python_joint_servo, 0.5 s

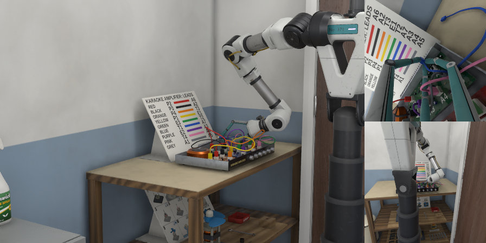R joints 148 98 90 108 -26 -103 20, -65 -692 896, 27 -89 -37, -11 36 -93, 8, tips 0 -20 200, 6 2 201, -4 2 201. Torso joints 495. Base. Camera 1673 1066 1345, -64 -76 -15, -76 64 0
arm.servo_j([2.589, 1.706, 1.573, 1.877, -0.445, -1.794, 0.345])
arm.gripper.move(0.008)
arm.move_thumb(0.000, -0.020, 0.200)
arm.move_index(0.006, 0.002, 0.201)
arm.move_middle(-0.004, 0.002, 0.201)
torso.move(0.495)
base.move(0.000, 0.000, 0.000)

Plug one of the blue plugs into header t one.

arm.servo_j([2.591, 1.705, 1.575, 1.873, -0.442, -1.788, 0.346])
arm.gripper.move(0.005)
arm.move_thumb(0.000, -0.013, 0.198)
arm.move_index(-0.005, -0.003, 0.196)
arm.move_middle(0.007, -0.004, 0.196)
